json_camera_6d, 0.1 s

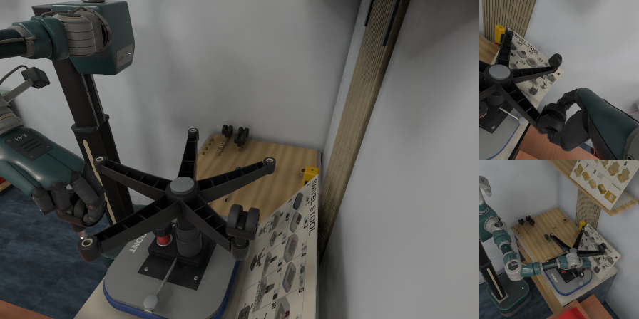R -254 75 408, -3 82 57, 96 17 -21, 40, tips 16 19 124, 24 74 125, 6 74 125, -10 43 56, -22 41 51. Base. Camera 1429, 2 -82 -57
{"arm": {"position": [-0.254, 0.075, 0.408], "rotation": [0.267, -0.544, 0.796, 0.963, 0.173, -0.206], "gripper": 0.040, "thumb": [0.016, 0.019, 0.124], "index": [0.024, 0.074, 0.125], "middle": [0.006, 0.074, 0.125], "ring": [-0.010, 0.043, 0.056], "little": [-0.022, 0.041, 0.051]}, "base": [0.000, 0.000, 0.000]}

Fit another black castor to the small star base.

{"arm": {"position": [-0.253, 0.079, 0.410], "rotation": [0.267, -0.538, 0.799, 0.963, 0.177, -0.203], "gripper": 0.025, "thumb": [0.020, 0.059, 0.109], "index": [0.022, 0.052, 0.119], "middle": [0.005, 0.053, 0.118], "ring": [-0.011, 0.042, 0.056], "little": [-0.022, 0.041, 0.051]}, "base": [0.000, 0.000, 0.000]}
